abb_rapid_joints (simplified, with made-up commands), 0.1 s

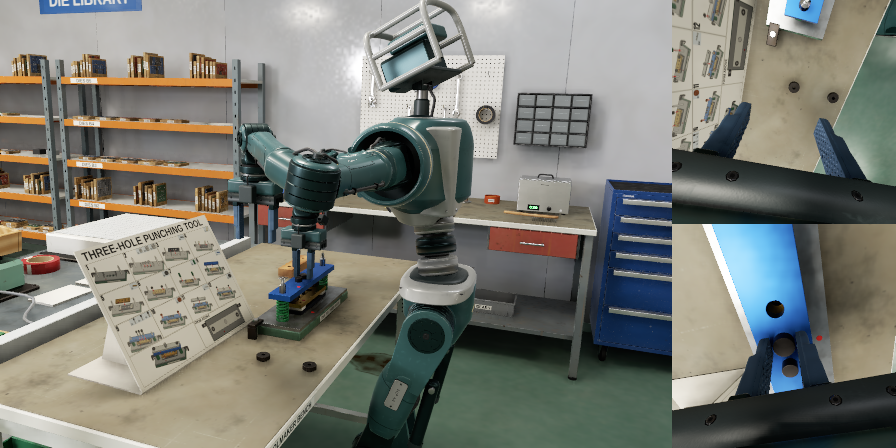R joints 79 2 -100 103 -103 82 15, 303 78 114, 0 1 -100, -100 2 0, 26. L joints 76 84 -63 132 -83 100 -43, 311 329 271, 0 0 -100, -100 2 0, 68. Torso joints 473. Base. Camera -254 1420 561, 32 -92 -21, -94 -34 2
T_ROB_R: MoveAbsJ [79.0,1.6,-100.1,103.2,-103.1,81.9,14.6], v10, fine, tool0;
T_ROB_R: g_MoveTo 25.8;
T_ROB_L: MoveAbsJ [75.6,84.3,-63.4,132.1,-82.7,99.9,-43.0], v10, fine, tool0;
T_ROB_L: g_MoveTo 67.9;
Set_torso [472.9];
Set_base [0.0,0.0,0.0];

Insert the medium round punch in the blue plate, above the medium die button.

T_ROB_R: MoveAbsJ [79.0,1.6,-100.1,103.4,-103.2,81.9,14.6], v20, fine, tool0;
T_ROB_R: g_MoveTo 45.6;
